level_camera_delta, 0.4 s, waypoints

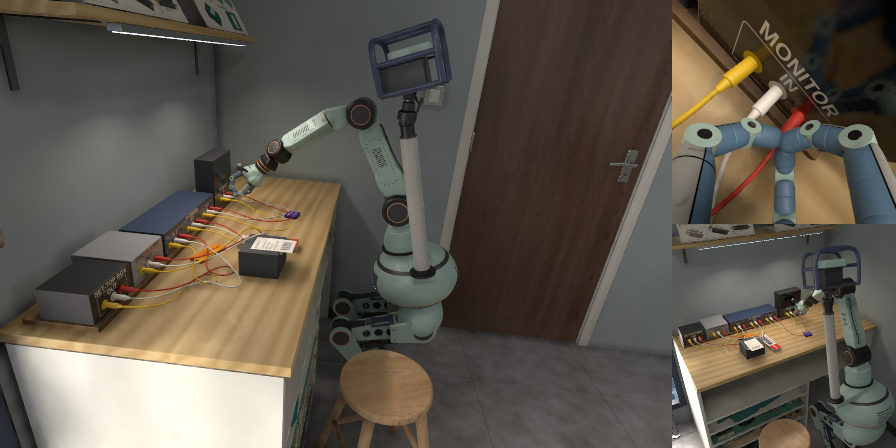R -367 526 1488, -70 71 -4, -21 -16 96, 0, tips 0 -10 133, 4 2 130, -8 5 134. Base. Camera 569, 3 39 92, 100 -7 0

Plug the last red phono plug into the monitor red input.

R501501500500500500510t500491500i511507501m493503497 B500500500
